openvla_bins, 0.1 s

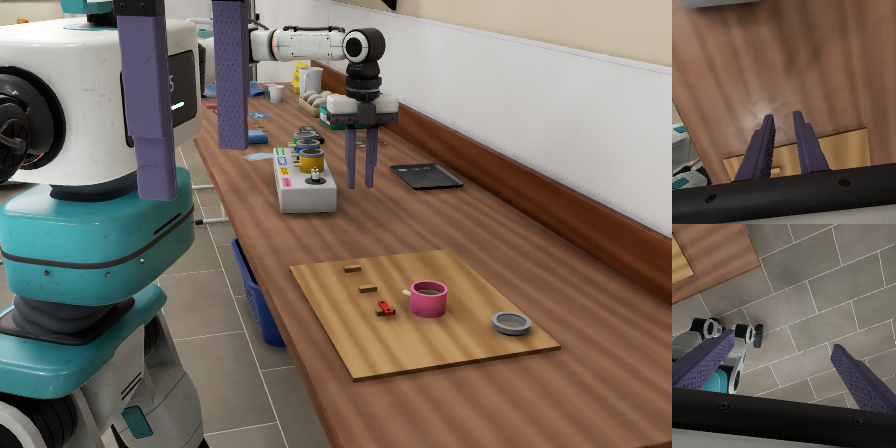R -103 -52 531, -1 94 35, -23 34 -91, 128. L 47 -83 1369, -2 94 35, 98 -5 18, 24. Base. Camera 531, 1 -94 -35

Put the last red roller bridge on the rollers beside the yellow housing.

128 128 128 128 128 128 255 133 137 111 129 127 127 49 128 128 128
